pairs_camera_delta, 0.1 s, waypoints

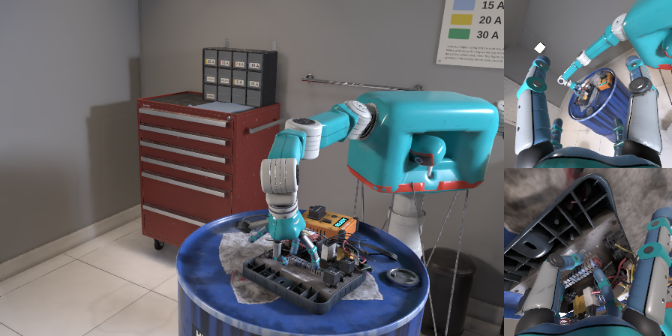R 81 194 1005, 12 84 53, 55 -50 67, 24, tips 0 -17 123, 96 0 109, 0 21 125, -65 0 123. L 708 -119 1111, -99 2 16, 15 -33 93, 126, tips 0 73 123, 73 0 123, 0 -73 123, -73 0 123. Camera 1397, 4 -95 -30

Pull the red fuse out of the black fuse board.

R: position x=-2 y=+4 z=+3 rotation rx=+1.0 ry=-0.7 rz=+1.0 grip=+1 thumb thumb_x=+0 thumb_y=+0 thumb_z=+0 index index_x=+0 index_y=+0 index_z=-1 middle middle_x=+0 middle_y=+0 middle_z=+0 ring ring_x=-1 ring_y=+0 ring_z=+1 | L: position x=-1 y=+0 z=+0 rotation rx=+0.0 ry=+0.0 rz=+0.0
